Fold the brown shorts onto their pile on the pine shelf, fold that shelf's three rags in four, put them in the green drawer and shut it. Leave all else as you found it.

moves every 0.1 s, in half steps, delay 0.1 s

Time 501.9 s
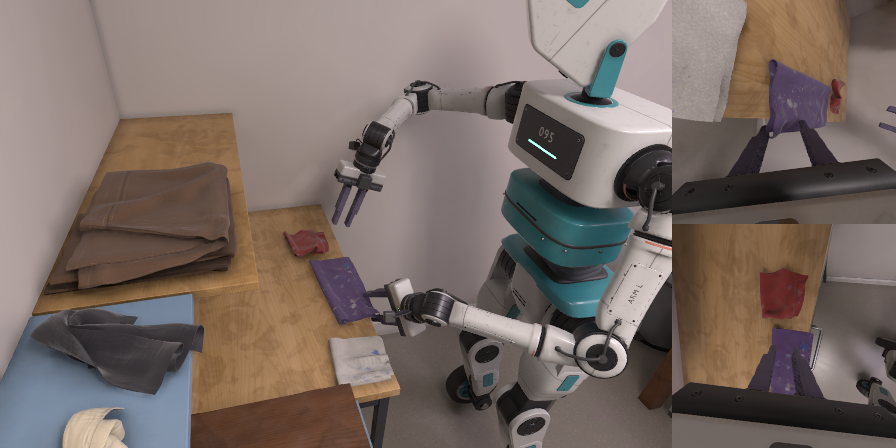C534 R508669504468594488591534523029e567600577 L530704460456562565466421551045e627657384

L501490493500500500490
L498490493
L497492492500500500490
L497494492
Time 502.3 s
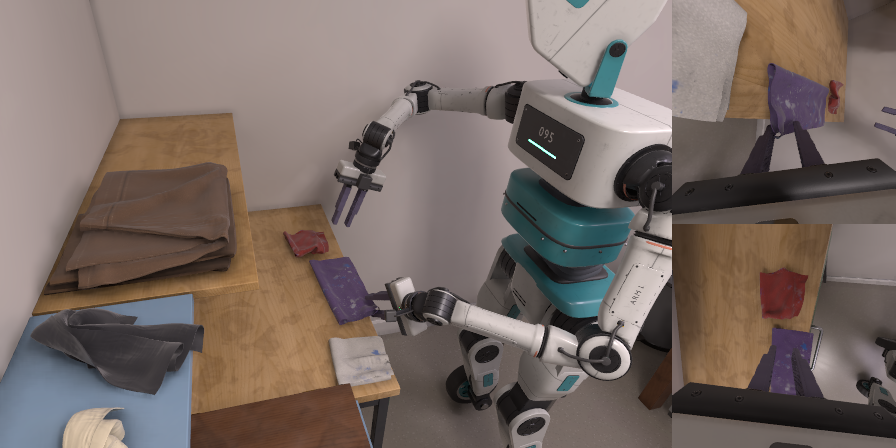C534 R508669504468594488591534523029e567600577 L529702458456562565465421551025e627656383

L498498493500500500489
L498500493
L501502493500500500486
L504504493
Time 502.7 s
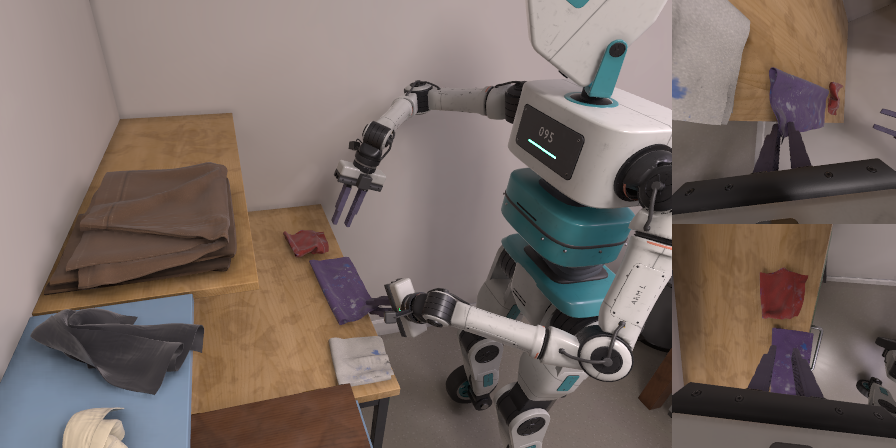C534 R508669504468594488591534523029e567600577 L529702457456562565465421551005e627656382

L504506493
hold
L501502498
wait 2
R499492504500500500503 L493474502496508505500
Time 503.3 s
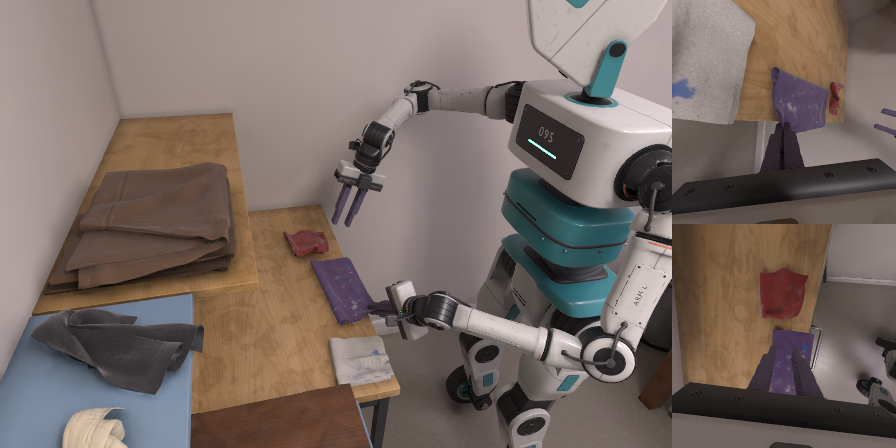C534 R508669504468594488591534523029e567600577 L530703456456562565466421551003e628656381

R499484507498500499504 L488448505492516509500
R498480509 L484438510489518509500
R498480509500500497503 L484444510489518509500
R496480507498500496500 L481448513490518512500
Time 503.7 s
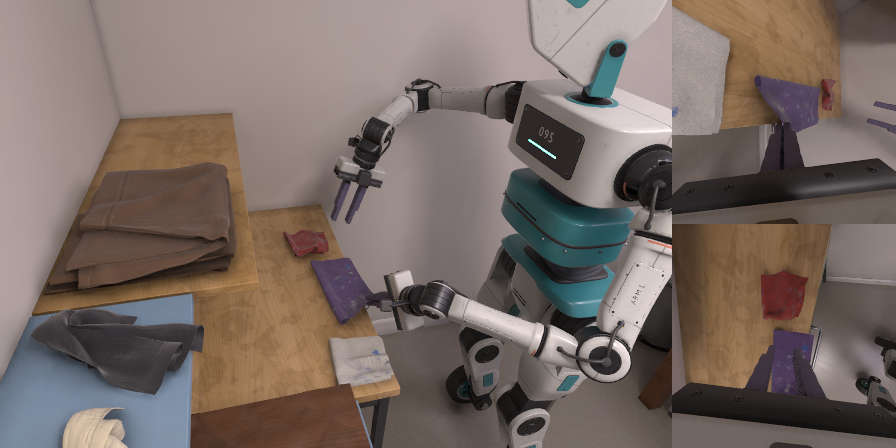C534 R508665505469594488591533523034e568599578 L527692457459563566476423559003e621652379

R496480507 L481452515490518512500
R498482506498498499500 L483454520491518511500
R498482506500498497503 L483456517491518511500
R498480506500500497500 L483458517491518511500
